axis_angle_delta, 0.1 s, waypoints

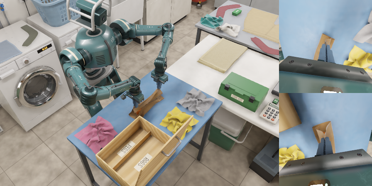R 397 -48 888, 0 0 -100, -100 2 0, 3. L 412 178 895, 0 -1 -100, 100 -1 0, 2. Base. Camera 1140 -798 2084, -48 51 -72, 75 66 -4

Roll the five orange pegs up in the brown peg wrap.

right position: -1.1 0.0 0.3; rotation: 0.30 0.92 -0.24 1.0; gripper: 0.5
left position: -1.4 0.0 0.2; rotation: 0.11 0.98 0.19 0.7; gripper: 0.0
base: 0.0 0.0 0.0
